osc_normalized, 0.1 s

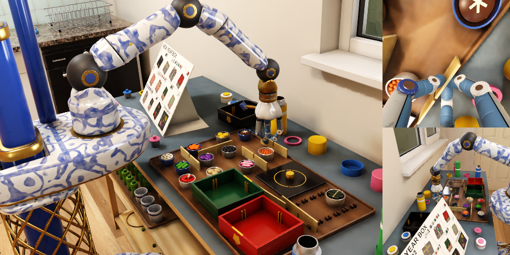R 606 -118 41, 0 -1 -100, 100 4 0, 0, tips 0 -9 146, 4 4 145, -6 4 145. Base. Camera -178 -1157 725, 39 81 -43, 88 -46 -8

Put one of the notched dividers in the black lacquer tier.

[0.000, 0.000, 0.056, 0.000, 0.000, 0.000, 0.54, 0.000, 0.000, 0.000, 0.000, 0.000, 0.000, 0.000, 0.000, 0.000, 0.000, 0.000, 0.000]
